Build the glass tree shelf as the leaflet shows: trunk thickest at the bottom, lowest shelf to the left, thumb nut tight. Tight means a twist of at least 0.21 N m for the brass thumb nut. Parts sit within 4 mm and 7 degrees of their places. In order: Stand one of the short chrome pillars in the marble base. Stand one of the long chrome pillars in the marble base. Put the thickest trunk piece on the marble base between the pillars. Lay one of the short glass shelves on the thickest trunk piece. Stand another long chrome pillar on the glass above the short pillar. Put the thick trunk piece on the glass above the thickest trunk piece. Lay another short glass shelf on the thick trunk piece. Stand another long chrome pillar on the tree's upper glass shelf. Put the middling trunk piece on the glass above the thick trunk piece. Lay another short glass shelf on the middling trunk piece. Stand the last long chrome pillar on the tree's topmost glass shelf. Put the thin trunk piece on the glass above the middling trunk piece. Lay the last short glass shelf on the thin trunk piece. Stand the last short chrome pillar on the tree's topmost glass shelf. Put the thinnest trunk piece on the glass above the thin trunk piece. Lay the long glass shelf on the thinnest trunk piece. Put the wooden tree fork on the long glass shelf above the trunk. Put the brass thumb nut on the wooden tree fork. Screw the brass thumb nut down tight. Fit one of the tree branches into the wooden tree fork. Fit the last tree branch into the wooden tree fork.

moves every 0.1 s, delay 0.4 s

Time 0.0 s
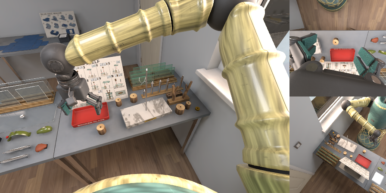C544 R439606337500600500400500499112e555518352 E499544

hold
R500498500
R500494500e500495500
R500489500e500489500
R500484500e500483500
R500480499e500480500
R500475500e500477499
R500474500e501477499
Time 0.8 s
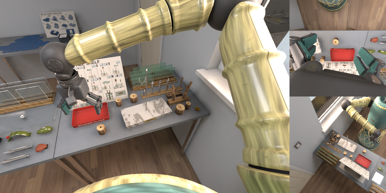C544 R439605337500600500400500499112e555519351 E499544

R500477500e500479500
R500479500e499479500
R499480500e499479500
R499479500e500479500
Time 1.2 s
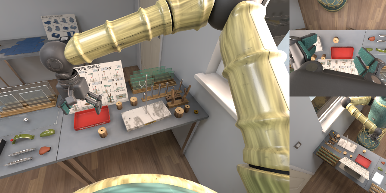C544 R439604337500600500400500499112e555519351 E499544

R500480499e500480500
R500479500e500480500
R500480500e500480500
R500479500e500480500
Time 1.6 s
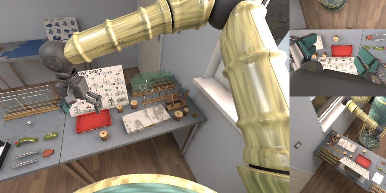C544 R439604337500600500400500499112e556519351 E499544

R500481499e500480500
R500480500e500480500
R500480500e500480500
R500480500e500480500
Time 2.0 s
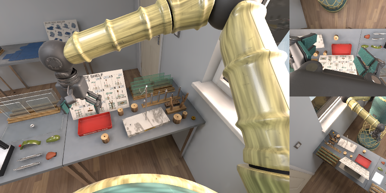C544 R439604337500600500400500499112e556519351 E499544

R500480500e500480500
R500480500e500480500
R500480500e500480500
R500480500e500480500
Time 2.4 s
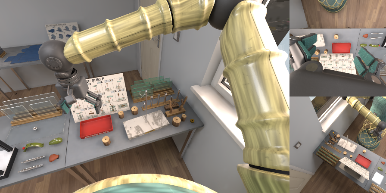C544 R439604337500600500400500499112e556519351 E499544

R500482499e499481501
R500487499e498483502
R499493500e499489501
hold
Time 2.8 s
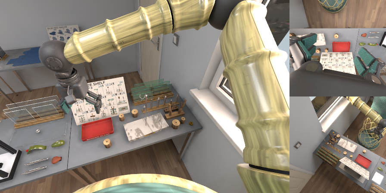C544 R439604337500600500400500499112e556519351 E499544

R500499500
hold
hold
hold
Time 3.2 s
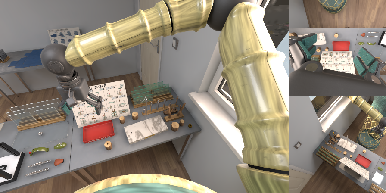C544 R439606337500600500400500499112e555518352 E499544

B500500502
B500500510
B500500524
R498500499 B500500538
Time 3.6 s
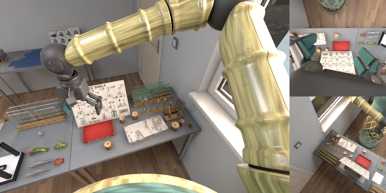C544 R439605337500600500400500499112e555518352 E499544

B500500550
B500500561
B500500569
R499500499 B500500573
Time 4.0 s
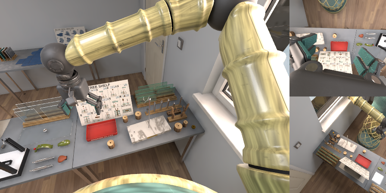C544 R439605337499600500400499499112e557518351 E499544

B500500574
B500500573
B500500569
B500500563
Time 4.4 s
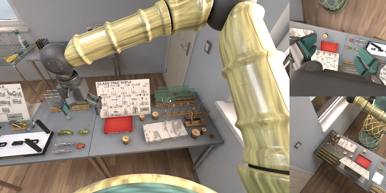C544 R438606337500600500400500499112e559518350 E499544

R501499500 B500500553
B500500541
B500500527
B500500513
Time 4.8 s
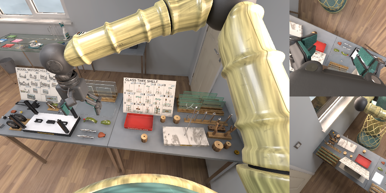C544 R438606337500600500400500499112e558518350 E499544

R502499500 B493500503
B479500499
R501499497 B466500499
B461500500
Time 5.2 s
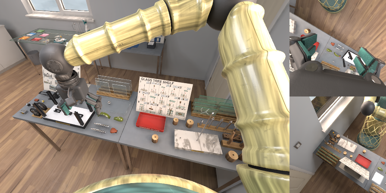C544 R438606337500600500400500499112e556518351 E499544

B466500500
B479500500
hold
hold
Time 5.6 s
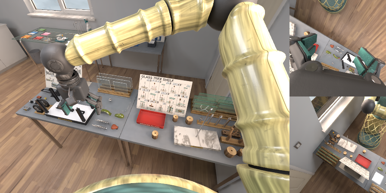C544 R439606337500600499400500499112e555518353 E499544

hold
hold
hold
hold
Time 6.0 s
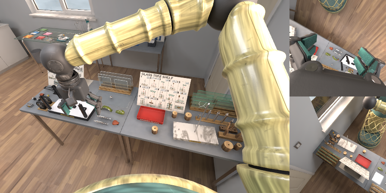C544 R439606337500600500400500499112e555518351 E499544

hold
hold
hold
hold
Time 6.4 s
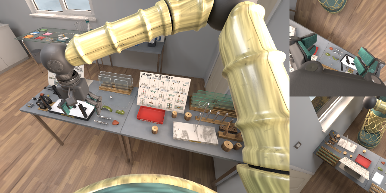C544 R439605337500600500400500499112e555518352 E499544

E490500
E465501
E437501
E420502
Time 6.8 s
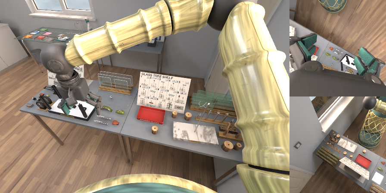C544 R439605337500600500400500499112e555518352 E499544

E425501
E450501
hold
hold
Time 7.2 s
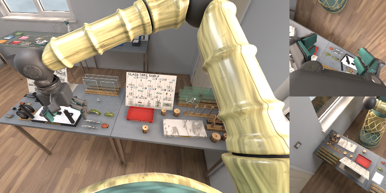C544 R422605326500600500401500483112e535518359 E490545

hold
hold
hold
hold
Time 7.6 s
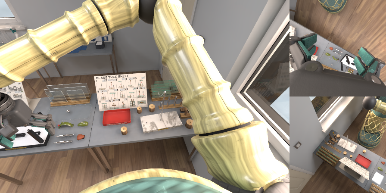C545 R403605307500600500407500462112e507518363 E478545

R503510509503498502500
R507522519505497505500
R510532529507496508500
R512537534509495509500
R513540536511494509500
R513540536511494509500
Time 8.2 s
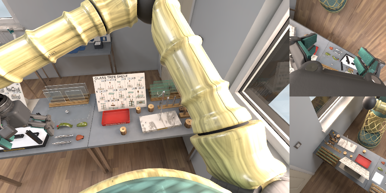C545 R404607308499600501408499461112e507518364 E477545

R514539536511493509500
R516538537510493509500
R518536539510492508500
R520533540511491507495e530520514
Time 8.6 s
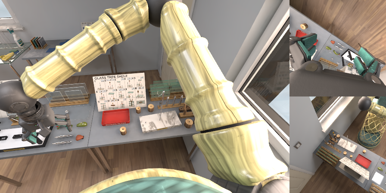C545 R408622322486598513411494454112e515522368 E477545

R522531539511490506500e533522514
R524529540511489505482e536521513
R526526541510488504500e541518511
R528524541510487503484e542516508
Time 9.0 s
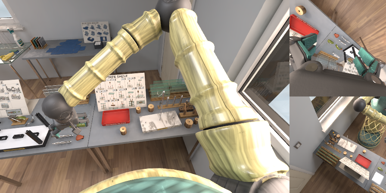C545 R415639338472593525418491444112e525528374 E477545

R531521541510486502500e544512505
R532518540510485500484e545510503
R533516541510485499500
R535514541509485498484
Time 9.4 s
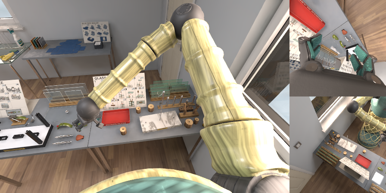C545 R425652355461586533429495430094e540537379 E477545

R536513539509485497500e538496495
R536512538508485496485e534495494
R538513538506485495500
R539513537505486495494
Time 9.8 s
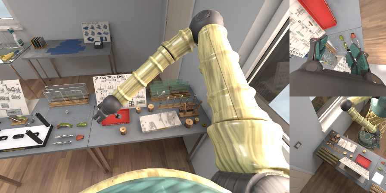C545 R439660373453581535446506416067e559542380 E477545

R539514535504486494500
R540514534503486492500
R541514533502487491500
R541515531501488490500
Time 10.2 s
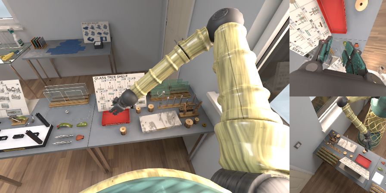C545 R455666390449579533468518407041e573539378 E477545

R543516530499488489500
R544515530498488488500
R544515529498489487500
R545515528498490486500e447488497
